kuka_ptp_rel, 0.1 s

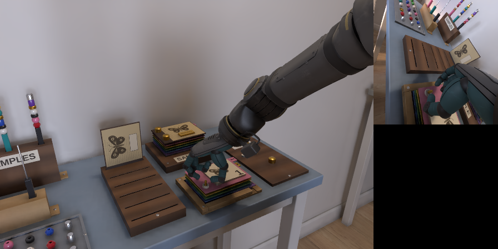R joints 72 10 56 122 38 35 -82, 447 -34 50, 0 0 -100, 81 58 0, 12, tips 15 22 91, 15 57 92, 5 36 62. Torso joints 425. Base. Camera 48 268 399, 77 -50 -40, -55 -84 -2

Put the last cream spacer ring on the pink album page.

PTP_REL {A1 -0.19, A2 3.08, A3 -1.41, A4 -3.06, A5 -3.68, A6 0.64, A7 1.53}
GRIP(12.9)
